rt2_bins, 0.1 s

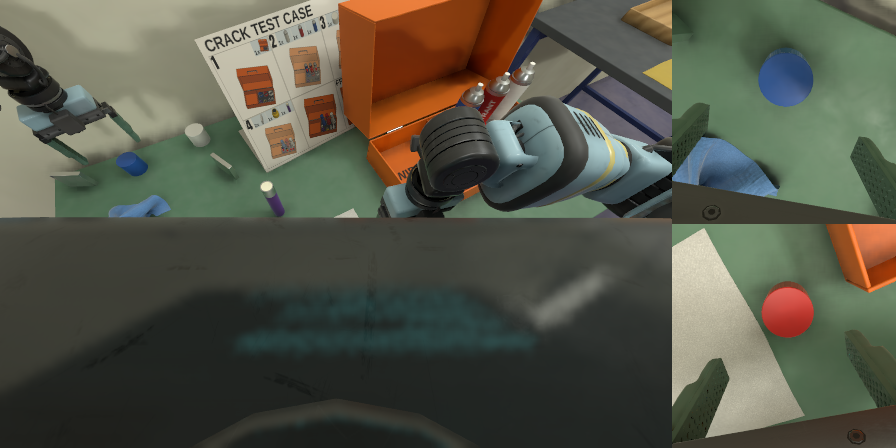R 310 -132 112, 2 2 -100, 26 -96 -1, 90. L 511 546 105, -1 0 -100, 59 -81 -1, 110. Base. Head 0 66. Camera 126 0 521, 41 0 -91, 0 -100 0

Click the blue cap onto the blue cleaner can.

0 131 128 119 128 128 128 66 132 132 120 128 128 128 65 128 128 128 128 128
